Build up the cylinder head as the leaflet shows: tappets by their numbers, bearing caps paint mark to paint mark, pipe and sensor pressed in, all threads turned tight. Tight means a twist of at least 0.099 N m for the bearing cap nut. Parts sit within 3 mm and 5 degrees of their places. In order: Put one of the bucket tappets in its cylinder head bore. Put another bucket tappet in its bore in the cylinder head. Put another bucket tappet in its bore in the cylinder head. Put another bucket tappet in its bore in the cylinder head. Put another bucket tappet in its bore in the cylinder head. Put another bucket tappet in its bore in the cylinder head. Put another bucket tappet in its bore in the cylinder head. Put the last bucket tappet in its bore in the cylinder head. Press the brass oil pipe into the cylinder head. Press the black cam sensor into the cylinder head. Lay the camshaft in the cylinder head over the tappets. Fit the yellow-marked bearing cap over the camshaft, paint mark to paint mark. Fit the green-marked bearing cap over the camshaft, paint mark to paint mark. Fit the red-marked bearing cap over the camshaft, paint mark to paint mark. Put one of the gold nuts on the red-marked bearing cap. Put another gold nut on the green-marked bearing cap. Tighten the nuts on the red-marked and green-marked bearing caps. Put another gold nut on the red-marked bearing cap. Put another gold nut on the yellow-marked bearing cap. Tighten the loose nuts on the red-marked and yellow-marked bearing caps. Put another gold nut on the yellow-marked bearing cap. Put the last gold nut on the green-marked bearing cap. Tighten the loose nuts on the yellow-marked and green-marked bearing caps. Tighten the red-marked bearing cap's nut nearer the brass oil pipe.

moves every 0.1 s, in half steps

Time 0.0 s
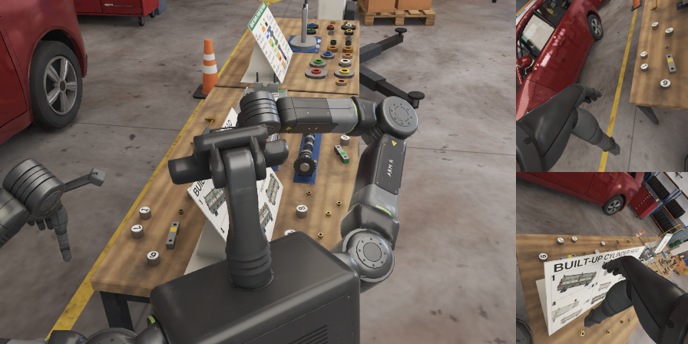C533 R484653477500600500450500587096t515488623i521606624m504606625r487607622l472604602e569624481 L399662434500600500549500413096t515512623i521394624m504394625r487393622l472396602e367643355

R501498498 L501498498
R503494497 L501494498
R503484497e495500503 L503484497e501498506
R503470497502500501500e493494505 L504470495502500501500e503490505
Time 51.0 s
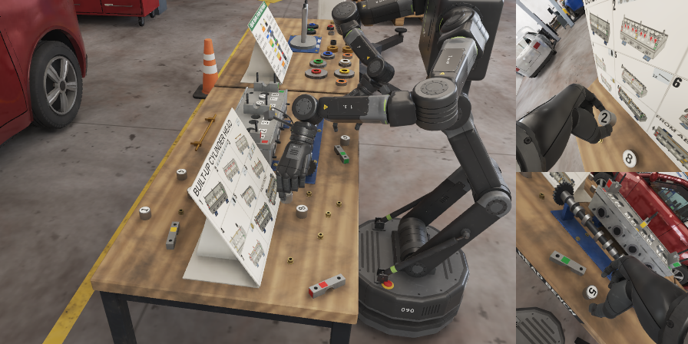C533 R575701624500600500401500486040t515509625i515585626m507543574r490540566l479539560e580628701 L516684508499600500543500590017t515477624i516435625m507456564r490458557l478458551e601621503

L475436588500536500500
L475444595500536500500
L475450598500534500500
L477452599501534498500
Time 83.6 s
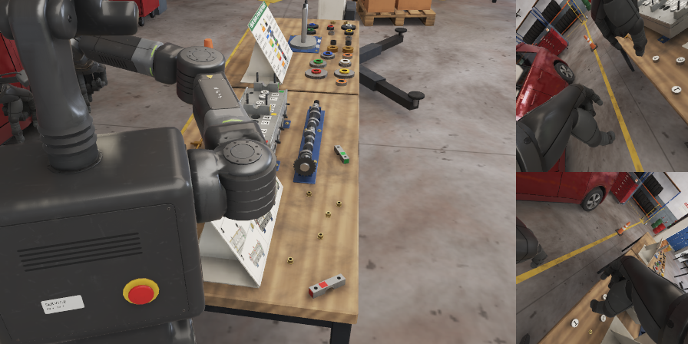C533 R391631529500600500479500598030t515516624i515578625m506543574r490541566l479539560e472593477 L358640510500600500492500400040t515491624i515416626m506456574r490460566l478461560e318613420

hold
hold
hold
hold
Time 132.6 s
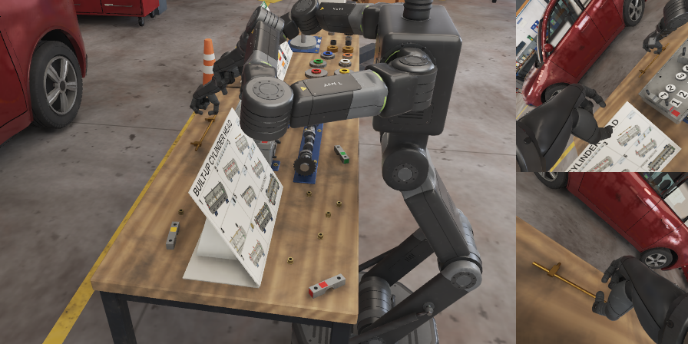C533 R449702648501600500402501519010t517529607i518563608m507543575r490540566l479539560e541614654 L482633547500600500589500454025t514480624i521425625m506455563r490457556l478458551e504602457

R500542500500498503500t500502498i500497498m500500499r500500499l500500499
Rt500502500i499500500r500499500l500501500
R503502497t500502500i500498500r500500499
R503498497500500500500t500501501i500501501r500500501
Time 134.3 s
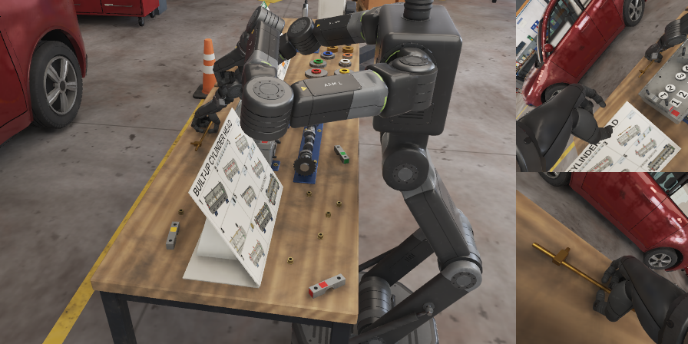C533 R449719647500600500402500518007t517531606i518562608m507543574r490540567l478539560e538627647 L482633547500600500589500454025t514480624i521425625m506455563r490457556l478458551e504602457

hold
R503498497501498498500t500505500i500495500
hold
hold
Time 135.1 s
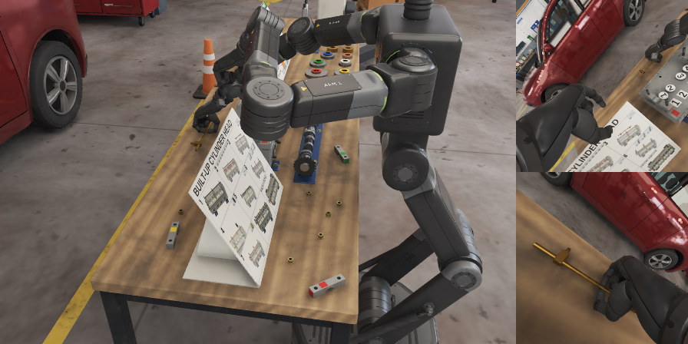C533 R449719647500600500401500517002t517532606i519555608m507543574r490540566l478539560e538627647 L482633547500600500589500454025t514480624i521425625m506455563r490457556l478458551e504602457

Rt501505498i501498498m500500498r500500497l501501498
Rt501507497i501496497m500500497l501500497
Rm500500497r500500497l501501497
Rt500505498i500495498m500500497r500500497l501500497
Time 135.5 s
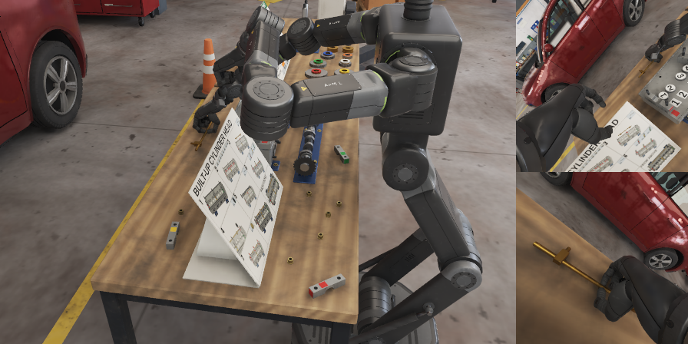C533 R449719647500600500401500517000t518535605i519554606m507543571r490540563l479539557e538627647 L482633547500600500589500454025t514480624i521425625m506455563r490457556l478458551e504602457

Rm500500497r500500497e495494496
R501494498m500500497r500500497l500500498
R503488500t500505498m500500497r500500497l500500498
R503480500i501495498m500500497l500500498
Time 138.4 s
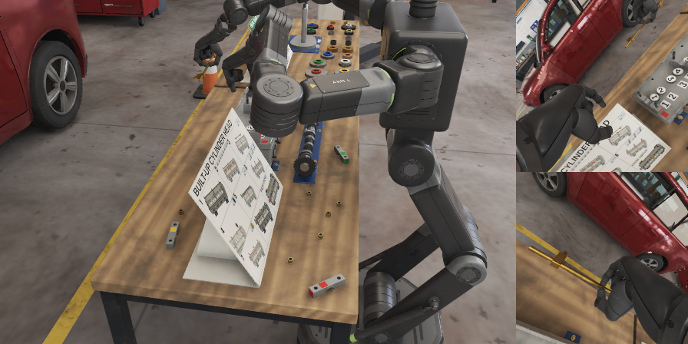C533 R454656652501600501401501517000t518536606i519553608m507545562r490543556l478542551e557591669 L487634551500600501589500454025t514480624i521425625m506455563r490457556l478458551e512602465

B467455500
B465451500
B463448500
B462447500
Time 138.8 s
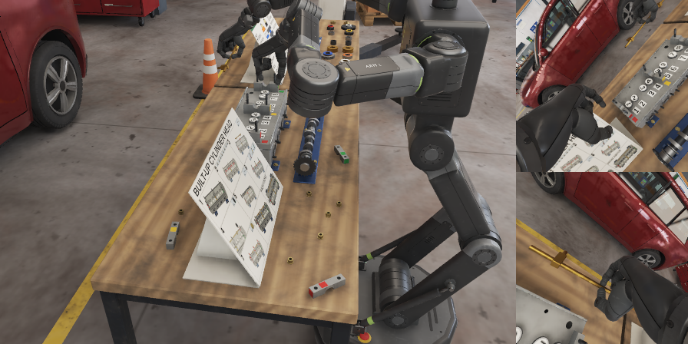C533 R473656671500600500401500517000t518536606i519553608m507545562r490543556l478542551e575591687 L506633570500600500589500454025t514480624i521425625m506455563r490457556l478458551e531602483

B463448499
B465450499
B467454500
B472460500
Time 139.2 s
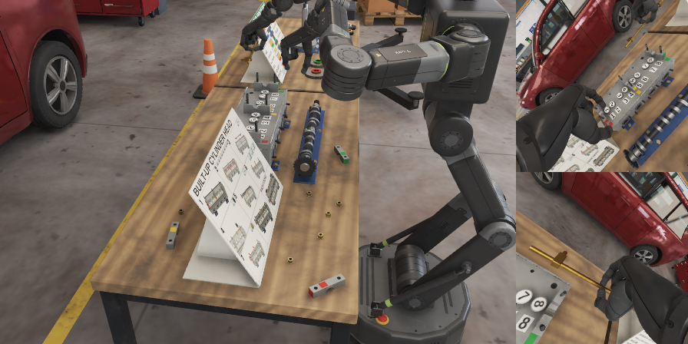C533 R495656693500600500401500517000t518536606i519553608m507545562r490543556l478542551e594591705 L528633592500600500589500454025t514480624i521425625m506455563r490457556l478458551e550602502

B477468500
B483477500
B490486500
hold
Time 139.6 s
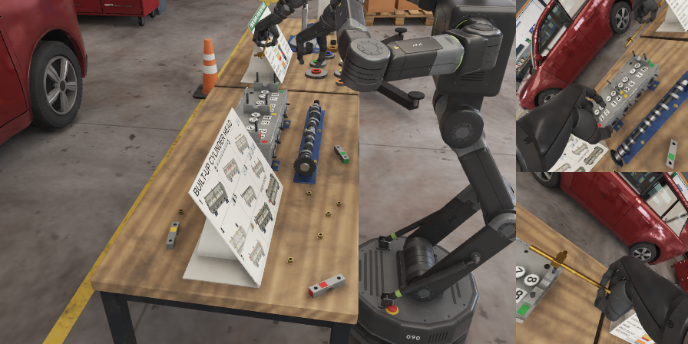C533 R505656702500600500401500517000t518536606i519553608m507545562r490543556l478542551e603591715 L538633601499600500589501454025t514480624i521425625m506455563r490457556l478458551e560602511

hold
hold
Rt501505498i502493496
hold
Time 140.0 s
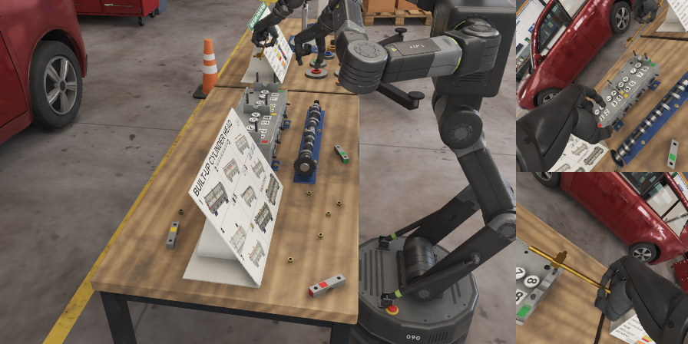C533 R504656701501600500401501517000t518536606i519553608m507545562r490543556l478542551e604591715 L537634600500600500589500454025t514480624i521425625m506455563r490457556l478458551e559602511

hold
hold
hold
hold
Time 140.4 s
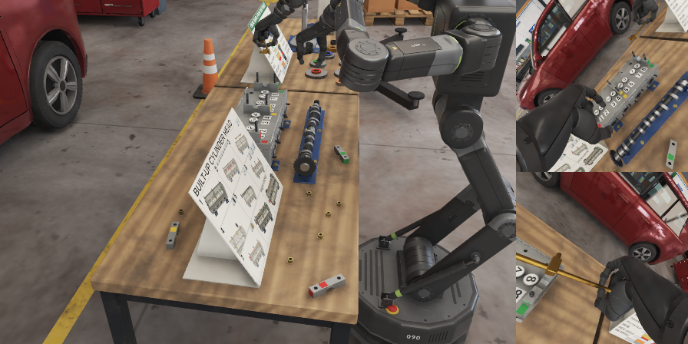C533 R505656702500600500401500517000t517536606i521553607m507545562r490543556l478542551e604591715 L538633601500600500589500454025t514480624i521425625m506455563r490457556l478458551e559602512

hold
R502496494 L501500498502500501500t501500500i499499500m500501503r500501502l501501502
R507496475498500496500 L497506500505498507500t501495500i494503500m500501512r500503510l500503509
R513494449496498489500 L490514500508496512500i495508500m500501511
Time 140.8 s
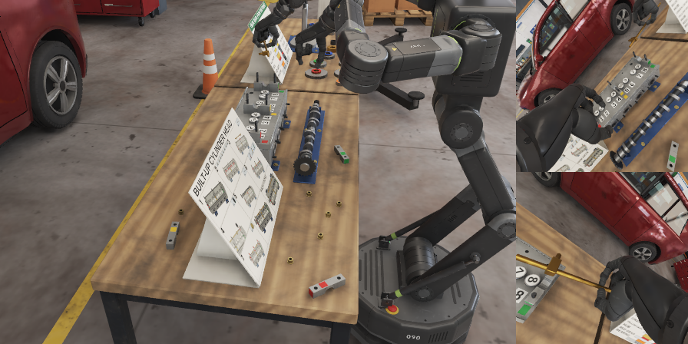C533 R505656700502600500401502517000t517536606i521553607m507545562r490543556l478542551e604591715 L537634602498600502589503454023t515479624i519425625m506457567r490458559l479460554e559603511

R515494417494498482500 L483524499514494521500i496505500
R518494399492498478500 L477532500517492527500t500497500i499504500
R518494389493498477500e460486457 L476536501520490529500i500503499l501499500
R521496388492498475500e459482452 L476540504519490531500t500492498i501508498m500500498r500500498l501499498
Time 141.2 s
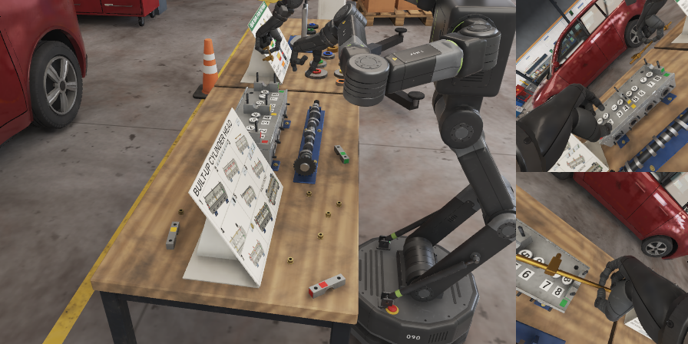C533 R509655680516599495403517515000t517536606i521553607m507545562r490543556l478542551e597589708 L531641603480597512589523461015t515474624i515432625m506457574r490460566l478461560e561610508

R522500390492498475500 L476540504519492531500t500499500i500502500m500499500r501500500l501500500
R521504391492500475500 L479542504518492532500t500494499i500506499m500500499r500500499l500500499
R520510393492500475500t502506498 L479546504516492534500t500501501i500498501m500500501r500500501l500500501
R520518393491498472500 L481550505516494534500t500503501i500497501m500500501r500500501
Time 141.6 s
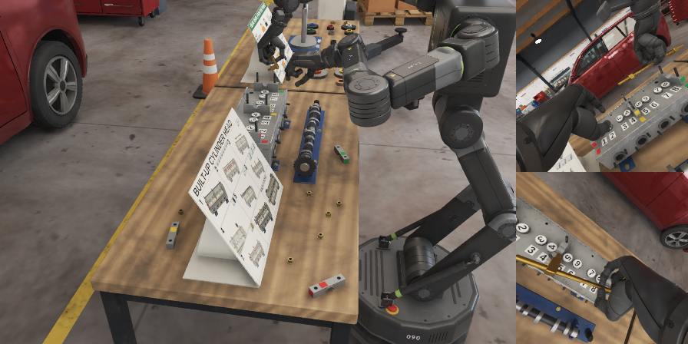C533 R513657656534593489407535513000t517536606i521553607m507545562r490543556l478542551e588588697 L525650604457588522583548471007t515469624i516437624m506456573r490460565l479461559e564623506

R519530397491498472500e454522430 L485552503516494534500i499496501e521562499
R518544404491500472500e457530426 L489552501515494530500e522558502
R516564423492500475500 L495544503511496524500e518550507
R511576445494500479500 L500534503506496518500e515538507
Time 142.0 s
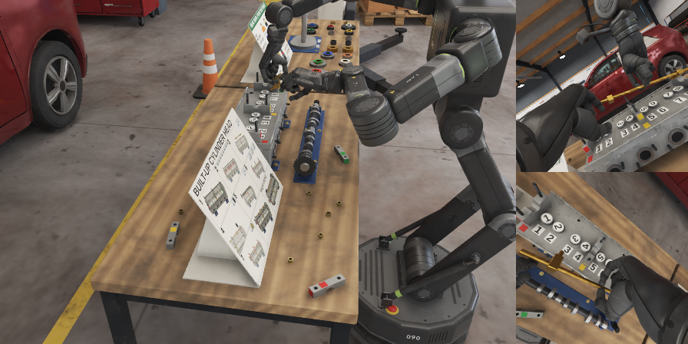C533 R518666636552584484416554510000t518536607i521553608m507545562r490543556l478542551e579595682 L522661605439574529572567480014t515473625i515433625m506456574r490460566l479461560e569635506

R506568474496500486500 L502516501504498511500e507518503
R502548494 L502504501
R503524503
hold
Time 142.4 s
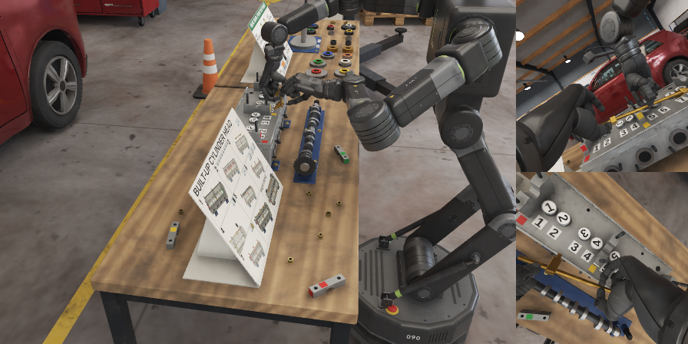C533 R518678632558580482420560508000t518536607i521553608m507545562r490543556l478542551e577603677 L521663605436571530569570481014t515473625i515433625m506456574r490460566l479461560e570638507

Rt503506497i499494496
hold
hold
R502498501
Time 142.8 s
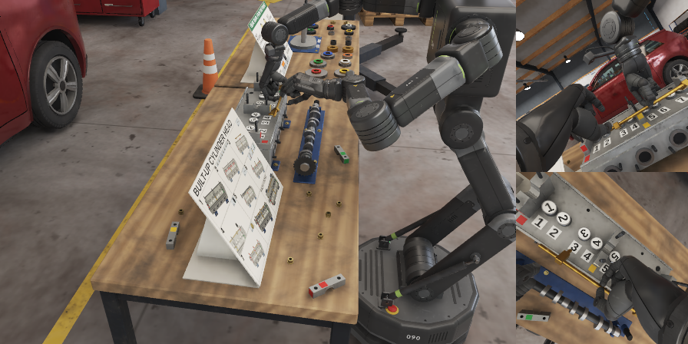C533 R518677632557580482420559508000t520536607i519553607m507545562r490543556l478542551e577603677 L521663605436571530569570481014t515473625i515433625m506456574r490460566l479461560e570638507

hold
R503498503t500507497
R503498503
hold
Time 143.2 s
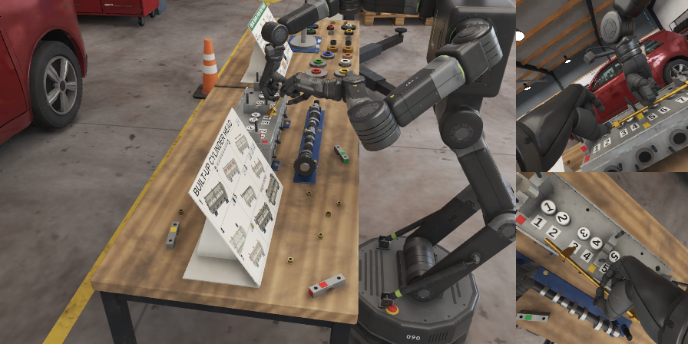C533 R518678633557580482420559509000t520536607i519553607m507545562r490543556l478542551e577603677 L521663605436571530569570481014t515473625i515433625m506456574r490460566l479461560e570638507

hold
R503502503497498500500 L499512504500500503500
R503508503494494501500 L494526508501500506500
R502510504493494502500 L491536511501500508500
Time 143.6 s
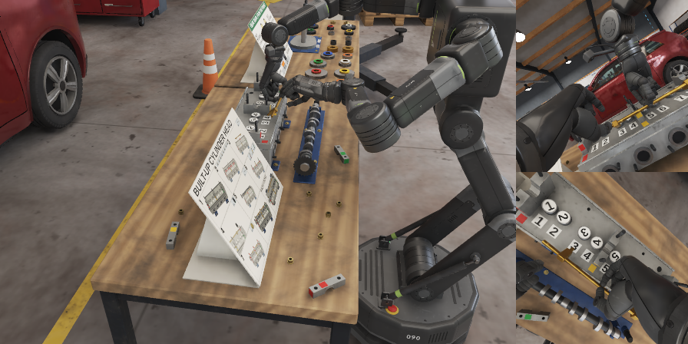C533 R518679633558580482420559506000t520536607i519553607m507545562r490543556l478542551e577604678 L520666606435570530567571482014t515473625i515433625m506456574r490460566l479461560e570640508

R502508504493494502500 L488538511501500508500
R503510503492492501500 L488538511501500506500
R502510501492492501500 L488532511501500506500e501516518
R502508501492494501500t499507497 L487526507e499510517
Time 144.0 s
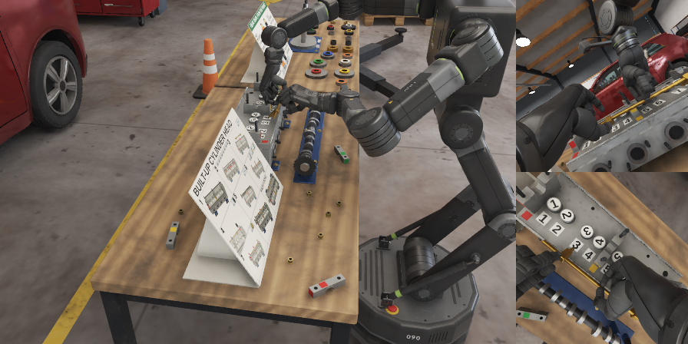C533 R518681633558579481419559498000t520536607i519553607m507545562r490543556l478542551e578608679 L517674608431566530564575482014t515473625i515433625m506456574r490460566l479461560e571644511

R503508503493496502500 L485518509e499506514
L487514507e497504513
R502500501499498502500 L488512506
hold
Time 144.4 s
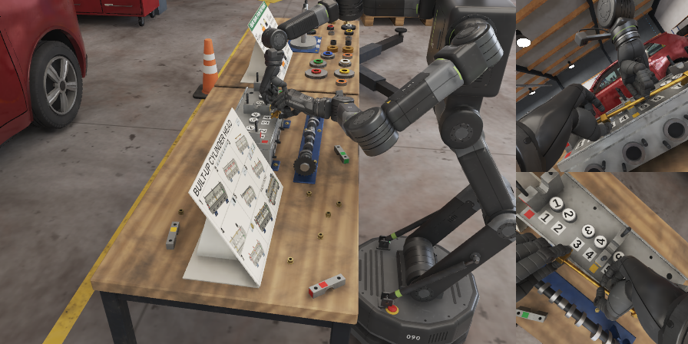C533 R518683634558579479419558494000t519536607i519553608m507545562r490543556l478542551e578609680 L514678609431566530563575482014t515473625i515433625m506456574r490460566l479461560e571646514

R503496500 L499500502
hold
L503498500
hold
hold
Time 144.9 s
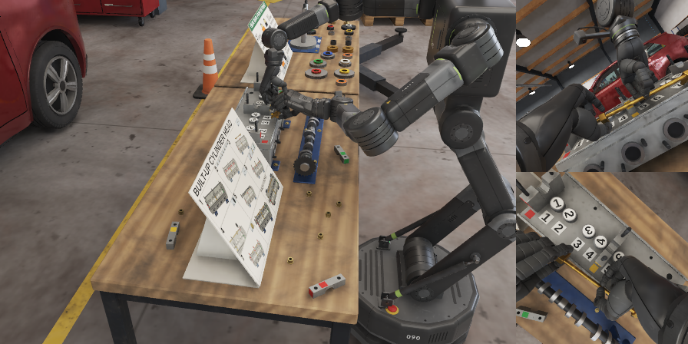C533 R518683634558579480419558494000t519536607i519553608m507545562r490543556l478542551e578609680 L513678610431566530563575482014t515473625i515433625m506456574r490460566l479461560e571646514

R503496500
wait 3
L507496501500494503500t500493500i501505500
L511494499500490503500
L511494499t500494500i500505500
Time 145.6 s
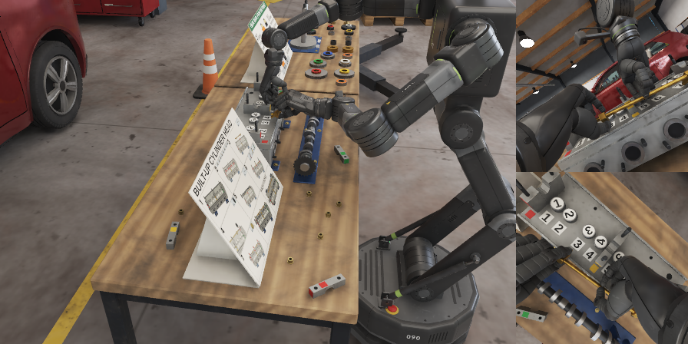C533 R518683634558579480419558494000t519536607i519553608m507545562r490543556l478542551e578609680 L514678609429565528563576484009t515470625i515435625m506456574r490460566l479461560e571647515

Lt500494500i500505500
Lt500495500i500505500
L500498500t500499499i501505500
Lt500492497i501508497
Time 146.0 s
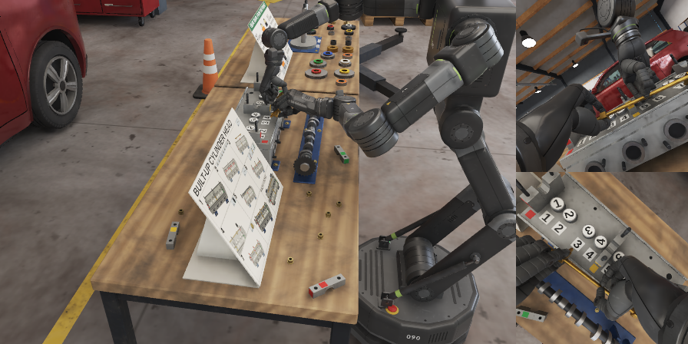C533 R518683634558579480419558494000t519536607i519553608m507545562r490543556l478542551e578609680 L515678609429565527563576485003t515466625i515439626m506456574r490460566l479461560e571647515

Lt502478492i504520492m500500497r500500498l500500498
Lt504466485i506529485r500500497l501500497
Rt499506497 Lt504464482i505531483m500500497r500500497
Li505532483m500500497r500500497l501499497
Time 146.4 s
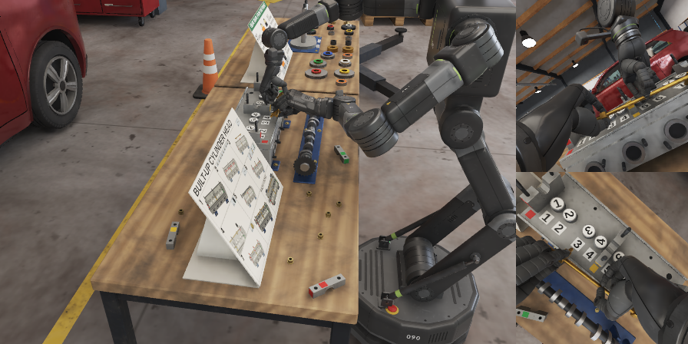C533 R518683634558579479419558494000t519536607i519553608m507545562r490543556l478542551e578609680 L515678609429565527563576485000t515464624i516442625m506456571r490460563l479461557e571647515

R503498500 Lm500500497r500500497
Lm500500497r500500497l500500498
Lm500500497r500500497l500500498
Rt499505498i501495497
